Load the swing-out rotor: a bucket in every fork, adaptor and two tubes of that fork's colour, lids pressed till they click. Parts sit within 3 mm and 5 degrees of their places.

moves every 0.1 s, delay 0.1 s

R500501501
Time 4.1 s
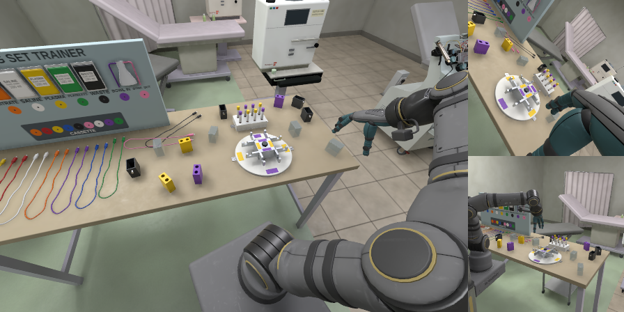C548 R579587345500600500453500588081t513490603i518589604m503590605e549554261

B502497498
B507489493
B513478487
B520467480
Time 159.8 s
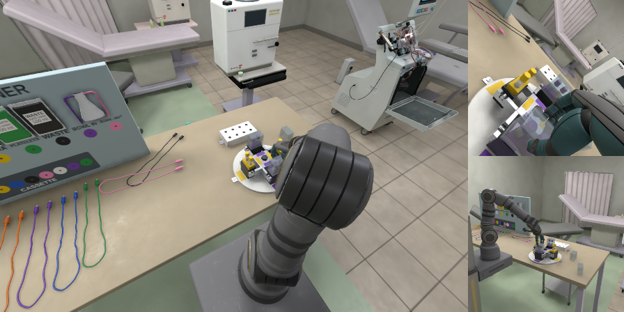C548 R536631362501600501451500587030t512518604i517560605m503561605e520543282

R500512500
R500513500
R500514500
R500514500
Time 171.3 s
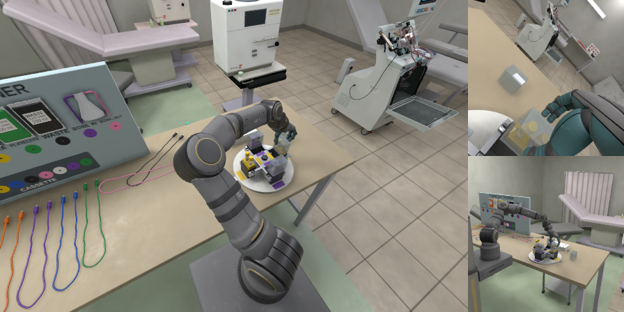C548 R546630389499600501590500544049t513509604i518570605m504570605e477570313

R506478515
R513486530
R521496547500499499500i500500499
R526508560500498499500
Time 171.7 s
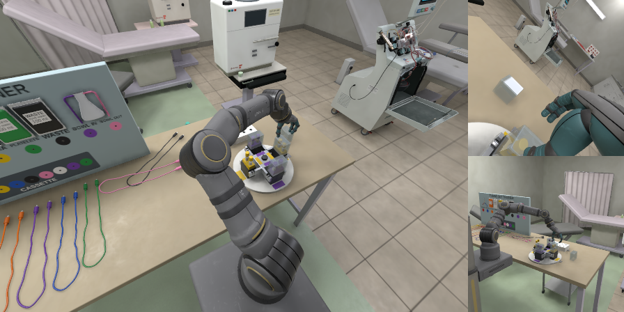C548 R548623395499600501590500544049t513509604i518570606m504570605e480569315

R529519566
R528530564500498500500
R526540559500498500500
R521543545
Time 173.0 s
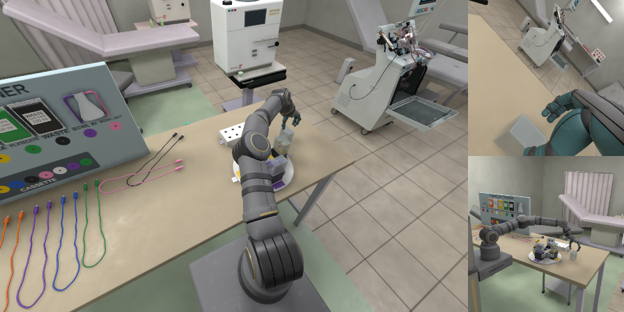C548 R561641425500600500588500547049t513509604i518570605m504570605e507592339

R499522500e495512502
R499523500t500503500i500497500m500498500e496512502
R500517500t500509500i500491500m500492500e498509502
Rt500512500i500488500m500488500e499505501
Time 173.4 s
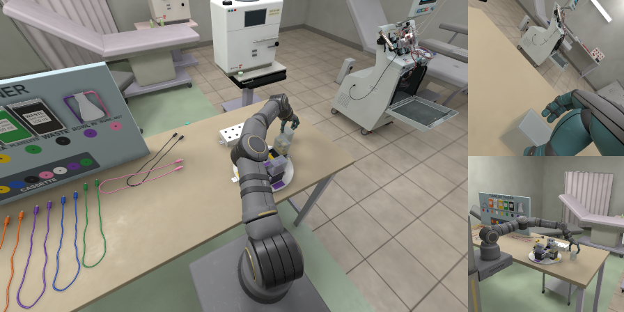C548 R561647425501600500589500546047t513510604i518569605m504569605e506595340

R500505500t500512500i500488500m500489500
Rt500502500i500499500m500501500
Rt501508498i500497499m500501499
Rt501514497i500494499m500499499
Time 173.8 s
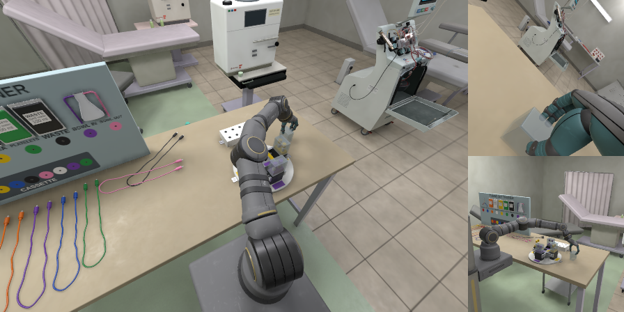C548 R561649425501600500589499546034t513516605i518562605m504562605e506596340

Rt501514497i500491498m500496499
Rt501515497i499488498m500493499
R500495500
R500484500
R498466498
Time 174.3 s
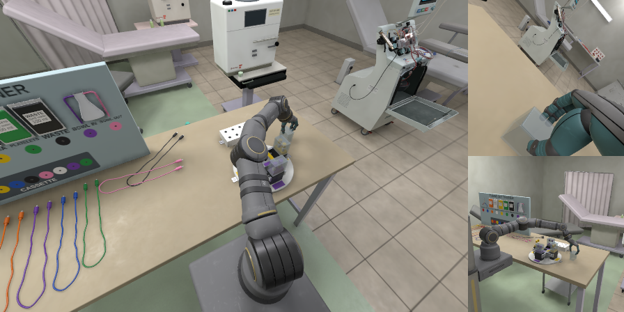C548 R561647425500600500589500546031t513518604i517561605m504562605e506595340

R495448496
R489436489
R483431482
R475435471
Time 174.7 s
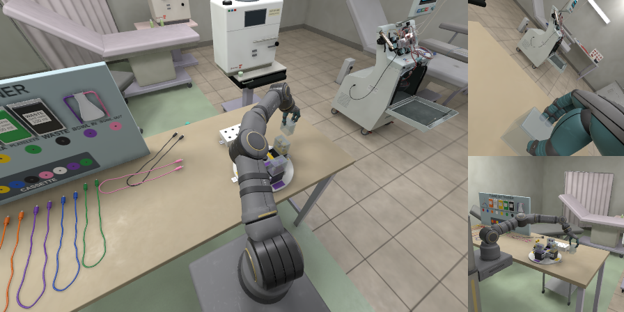C548 R559632424501600500589499546031t513518604i517561605m504562605e505589338

R466444462500499500500e458460467
R457457453e449463458
R451470447e446468451
R448482443499499501500e447473444
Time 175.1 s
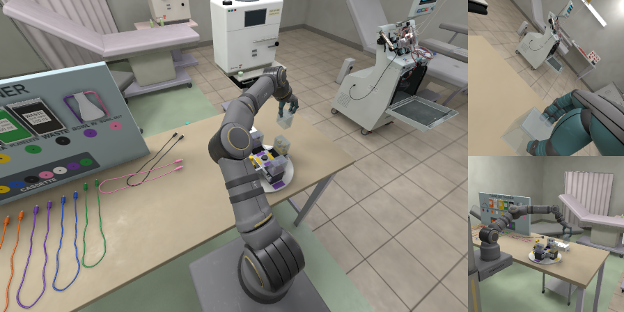C548 R546613410501600501588499547031t513518604i517561605m504562605e488573324

R447492441
R446500441
R446505441
R446509441499499500500
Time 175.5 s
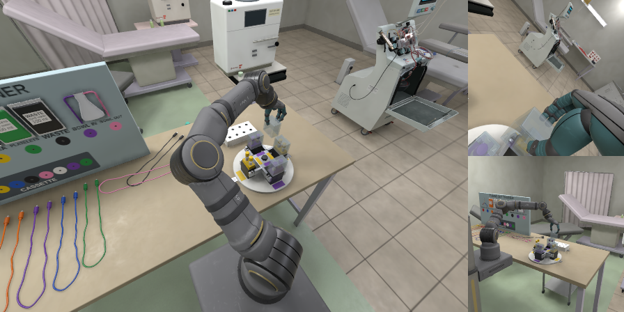C548 R531610393500600501588500548031t513518604i517561605m504562605e477568310

R448511442
R454512449
R464511460e481511454
R476509474e487510470
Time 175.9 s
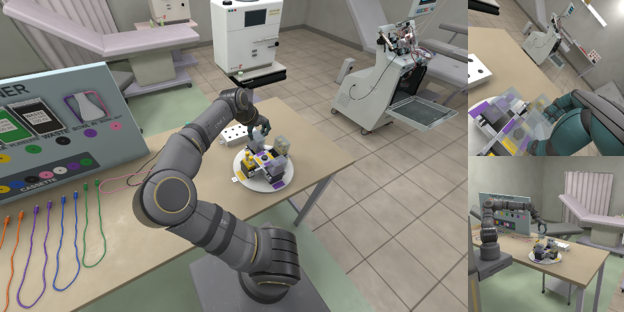C548 R514614374500600501587500549031t513518604i517561605m504562605e465569285

R487506486
hold
hold
hold
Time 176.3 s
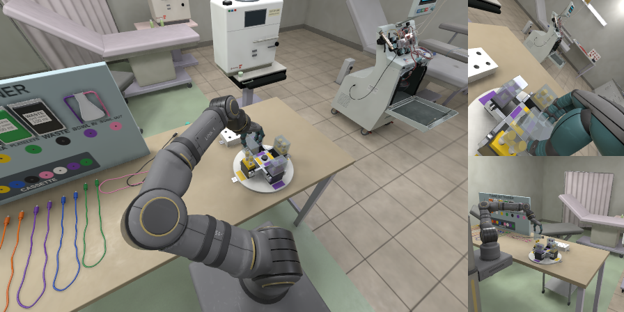C548 R510615371500600500588500548031t513518604i517561605m504562605e463570281

hold
R500513501t501524493i500484496m500492498
R500524502500499500500t502528490i500481494m500491497
R500532501t502530490i500480494m500489497
R500531501t503530490
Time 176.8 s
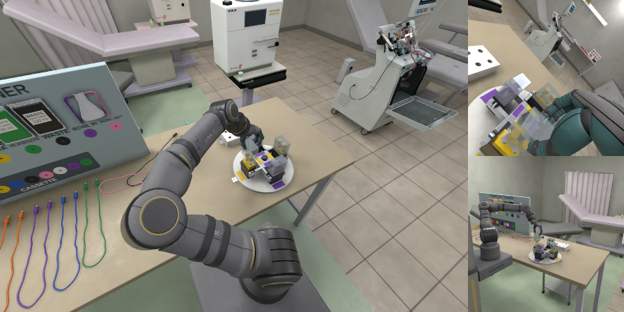C548 R510621371500600500587500549030t512518604i518560605m504561605e462571282

R501522500
hold
hold
hold
